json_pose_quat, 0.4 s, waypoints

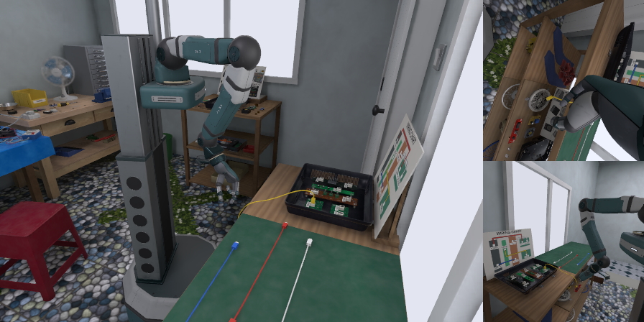R 280 -202 792, -3 -72 -70, 85 34 -39, 16, tips 15 25 124, 15 69 126, 6 43 74. Base. Camera 376 -1080 1358, -4 91 -42, 100 6 2
{"arm": {"position": [0.280, -0.202, 0.792], "rotation": [0.180, 0.456, 0.800, -0.346], "gripper": 0.016, "thumb": [0.015, 0.025, 0.124], "index": [0.015, 0.069, 0.126], "middle": [0.006, 0.043, 0.074]}, "base": [0.000, 0.000, 0.000]}

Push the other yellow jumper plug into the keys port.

{"arm": {"position": [0.303, -0.190, 0.743], "rotation": [0.325, 0.520, 0.729, -0.303], "index": [0.015, 0.069, 0.125]}}
